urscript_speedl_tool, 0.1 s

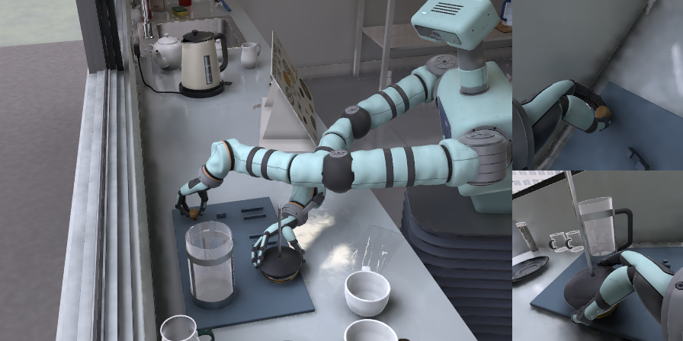R 36 848 987, 9 55 -83, -98 -8 -16, 81, tips 14 -13 101, 18 88 105, 4 91 104. L -180 855 1198, 0 100 0, 100 0 -4, 20, tips 13 -22 105, 20 -55 105, 6 -55 105. Base. Camera 889, -1 52 85, 100 2 0

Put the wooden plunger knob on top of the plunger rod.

speedl(in_tool([0.000, 0.000, 0.000, 0.00, 0.00, 0.00]), a=5) # right
rq_move(17) # right
set_thumb([0.000, 0.000, 0.000]) # right
set_index([0.000, 0.000, 0.000]) # right
set_middle([0.000, 0.000, 0.000]) # right
speedl(in_tool([0.000, 0.000, 0.000, 0.00, 0.00, 0.00]), a=5) # left
rq_move(240) # left
set_thumb([0.000, 0.000, 0.000]) # left
set_index([0.000, 0.000, 0.000]) # left
set_middle([0.000, 0.000, 0.000]) # left
set_base([0.000, 0.000, 0.00])
